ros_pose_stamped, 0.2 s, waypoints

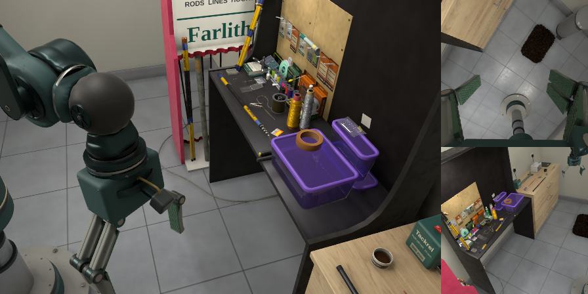R 830 -51 300, 14 -9 -99, -19 -98 6, 160. Camera 1118 -325 889, -34 67 -66, 89 46 1
pose: {position: {x: 0.8304, y: -0.0509, z: 0.2997}, orientation: {x: 0.992, y: -0.094, z: 0.076, w: 0.039}}
gripper: {position: 0.1605}

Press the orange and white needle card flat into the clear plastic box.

pose: {position: {x: 0.8236, y: 0.0013, z: 0.2867}, orientation: {x: 0.985, y: -0.110, z: 0.129, w: 0.021}}
gripper: {position: 0.1205}
